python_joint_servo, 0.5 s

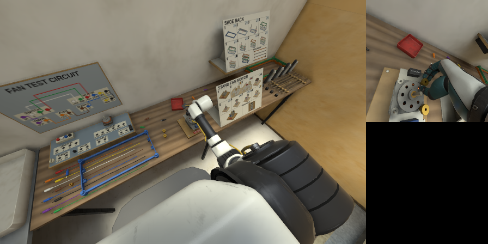R joints 8 18 93 3 -67 25, 487 -374 893, 0 1 -100, 92 -39 -1, 20, tips 15 30 124, 24 64 125, 6 64 125, -10 41 57, -22 41 52. Torso joints 459. Base. Head -29 55. Camera 53 -38 1553, 50 -28 -82, -49 -87 0
arm.servo_j([0.143, 0.310, 1.617, 0.056, -1.169, 0.440])
arm.gripper.move(0.020)
arm.move_thumb(0.015, 0.030, 0.124)
arm.move_index(0.024, 0.064, 0.125)
arm.move_middle(0.006, 0.064, 0.125)
arm.move_ring(-0.010, 0.041, 0.057)
arm.move_little(-0.022, 0.041, 0.052)
torso.move(0.459)
base.move(0.000, 0.000, 0.000)
head.move(-0.507, 0.958)

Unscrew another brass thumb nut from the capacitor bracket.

arm.servo_j([0.436, 0.076, 1.178, -0.578, -1.605, 1.534])
arm.gripper.move(0.023)
arm.move_thumb(0.015, 0.029, 0.123)
arm.move_index(0.024, 0.066, 0.125)
arm.move_middle(0.006, 0.066, 0.125)
arm.move_ring(-0.010, 0.040, 0.063)
arm.move_little(-0.021, 0.038, 0.057)
